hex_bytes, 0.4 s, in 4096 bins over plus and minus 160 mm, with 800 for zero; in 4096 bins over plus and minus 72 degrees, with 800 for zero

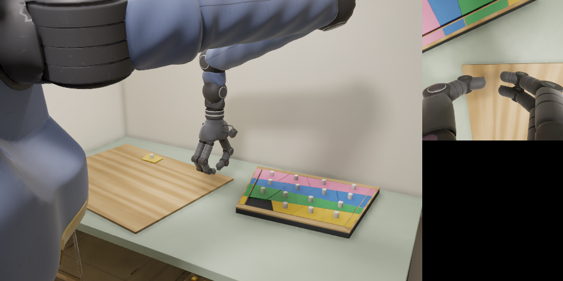R 8 544 1253, -1 100 -4, -69 -4 -73, 24, tips 0 -24 159, 15 23 160, -15 22 160. Base. Camera 600, 0 33 94, 100 0 0

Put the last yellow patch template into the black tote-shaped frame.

1ED80B7E980380D73AD67800800800800800800800800800800800800
